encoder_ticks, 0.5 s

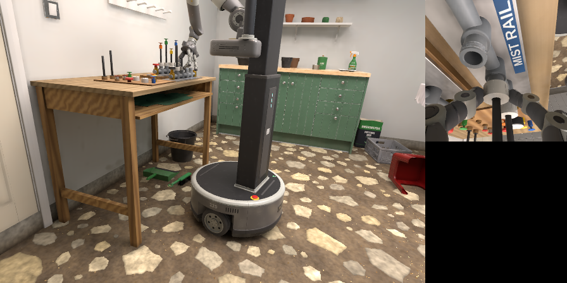R joints -17 45 -49 118 44 83 91, 499 -51 926, 4 50 -86, -98 17 5, 30, tips 0 -28 175, 30 104 172, 0 26 178, -30 101 174. Torso joints 803. Base. Camera -606 1357 999, 48 -81 -32, -85 -52 5
1856,2562,1491,3394,2547,2988,3086,30,0,-28,175,30,104,172,0,26,178,-30,101,174,803,0,0,2048

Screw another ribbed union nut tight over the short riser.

1736,2535,1391,3573,2847,2883,3296,15,0,-10,169,30,98,175,0,-4,166,-30,94,177,803,0,0,2048
